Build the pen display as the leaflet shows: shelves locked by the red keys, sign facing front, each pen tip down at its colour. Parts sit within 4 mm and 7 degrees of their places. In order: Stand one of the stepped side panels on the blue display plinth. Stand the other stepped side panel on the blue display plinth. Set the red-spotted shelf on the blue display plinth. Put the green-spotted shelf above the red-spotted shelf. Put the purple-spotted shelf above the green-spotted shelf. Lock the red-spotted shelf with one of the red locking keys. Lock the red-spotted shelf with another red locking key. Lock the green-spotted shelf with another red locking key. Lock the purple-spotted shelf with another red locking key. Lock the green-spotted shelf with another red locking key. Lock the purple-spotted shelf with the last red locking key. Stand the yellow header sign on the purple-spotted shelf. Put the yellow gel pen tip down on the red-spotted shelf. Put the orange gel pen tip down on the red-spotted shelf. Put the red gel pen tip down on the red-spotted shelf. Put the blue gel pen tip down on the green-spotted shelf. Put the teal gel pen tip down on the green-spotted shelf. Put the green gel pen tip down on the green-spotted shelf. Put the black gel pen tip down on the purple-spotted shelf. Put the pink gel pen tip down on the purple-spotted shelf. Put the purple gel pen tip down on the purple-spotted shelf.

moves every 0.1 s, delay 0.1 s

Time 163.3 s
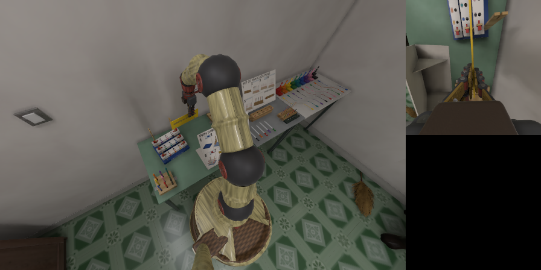C555 R474674413498600504441495580002e509552325

R447475487500498501500
R447475487500498501500
R449476487500498501500
R455479488501498502500
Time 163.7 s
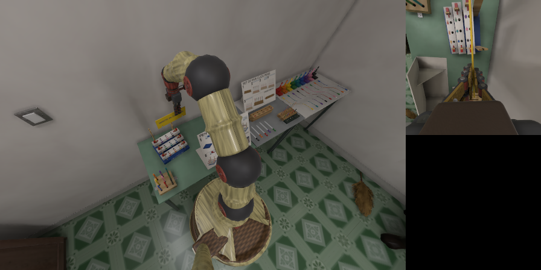C555 R453665408497600505439494579002e502551322

R462483491
R472493492500499501500
R480502495
R490509498
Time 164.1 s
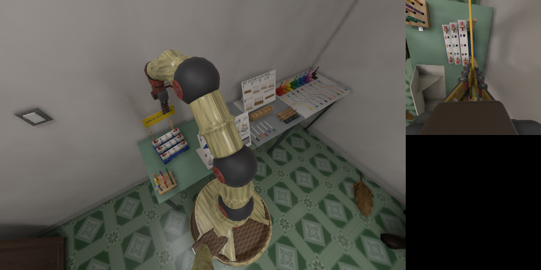C555 R438660405497600506437493578002e497552321

R497509499
R501506499
hold
hold
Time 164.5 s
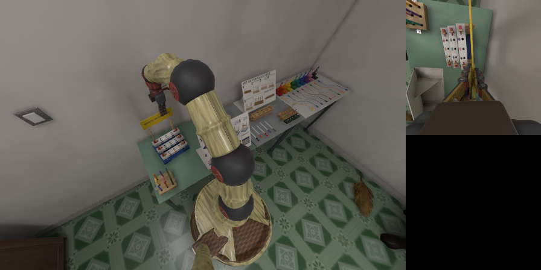C555 R436664404496600506438493578002e496553322

hold
hold
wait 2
R503498500
R504498500
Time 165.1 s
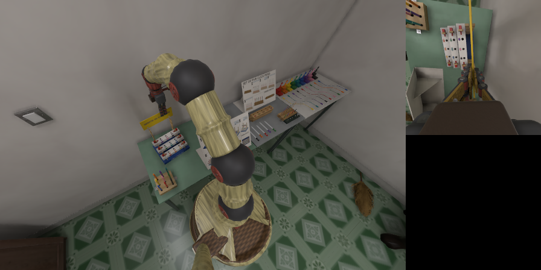C555 R436664404496600506438493578002e496553322

hold
hold
hold
hold
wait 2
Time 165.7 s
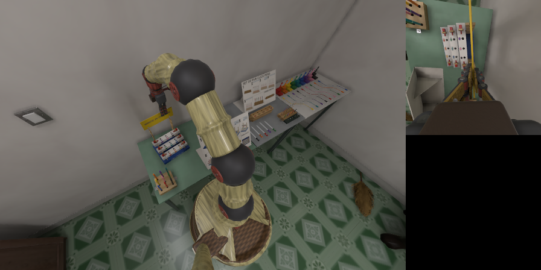C555 R437664405496600506438493578002e496553322

R501500500
R501502500
R500504499
R500504499499500500500
R501503499
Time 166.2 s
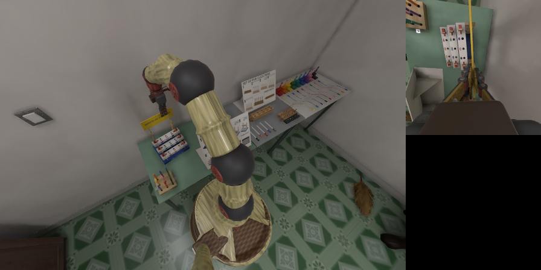C555 R436666405496600505438494578002e495554323

R501502500
hold
hold
hold
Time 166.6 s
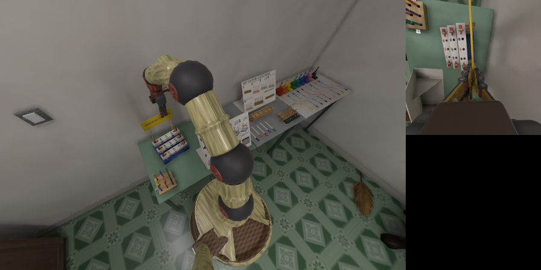C555 R436667405496600505438494578002e495554323

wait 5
R502499499
R502500499
R502501500
R501501500
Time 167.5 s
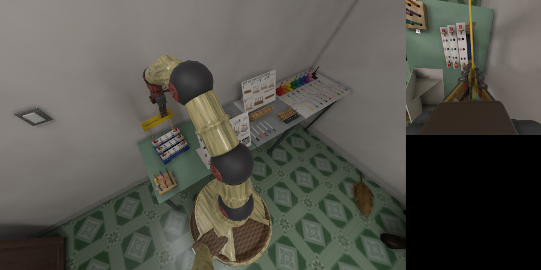C555 R436667405496600505437494578002e495554323

R501501500
R501501499
R502501499
R502501500501500499500
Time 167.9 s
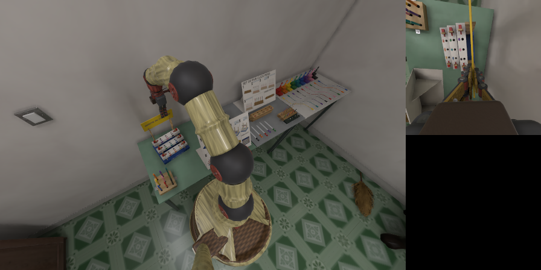C555 R436668405495600504438494578002e495554324

R502501500
hold
hold
R502499499
R502497499
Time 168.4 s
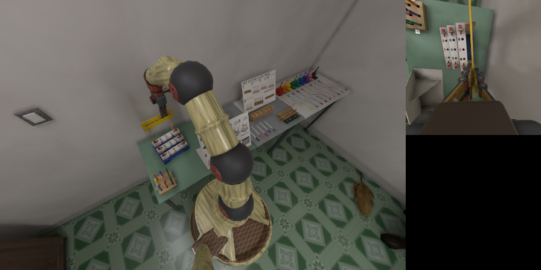C555 R436668405495600504437494578002e495555324

R501495499
R501494499
hold
hold
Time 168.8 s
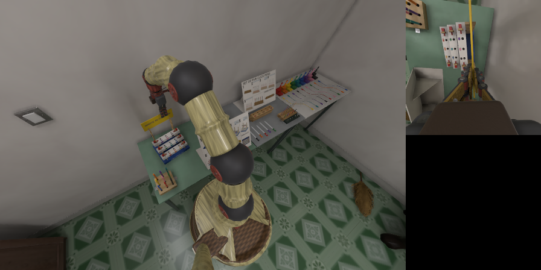C555 R436667405497600505437494578002e495554323

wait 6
R502499500
R502500500
R502501500
R501501500
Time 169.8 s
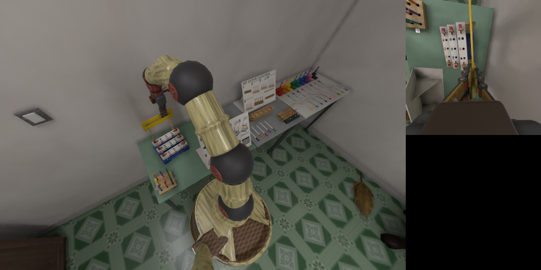C555 R436667405497600505437494578002e495554323

R501501499
R501501499
R501502499
hold
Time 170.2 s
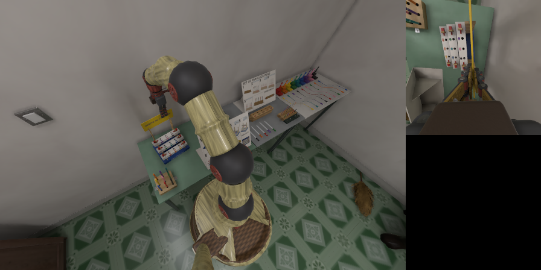C555 R436668405497600506437494578002e494554323

hold
R502501500
R502499500
R502497499
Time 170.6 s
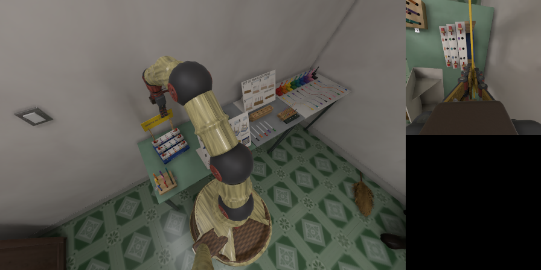C555 R436668405497600505437494578002e494555324

R502496499
hold
R502496499
hold
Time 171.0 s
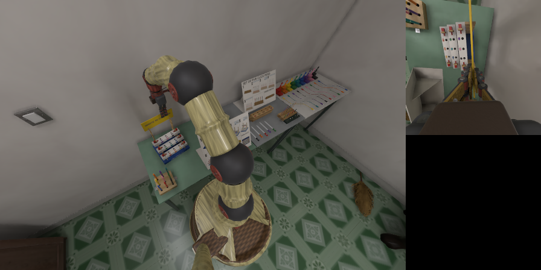C555 R436667405497600505437494578002e495554323

hold
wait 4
R502498500
R503498501
R504499501500501499500
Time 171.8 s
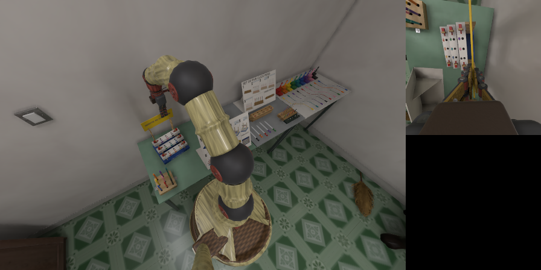C555 R437667405497600505437494578002e495554323

R503500500501501498500
R501500499502500498500
hold
hold
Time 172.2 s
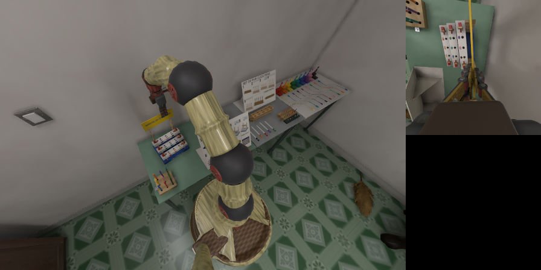C555 R437667405498600506438494578002e495554323

hold
hold
R503500499
R503500499500499499500
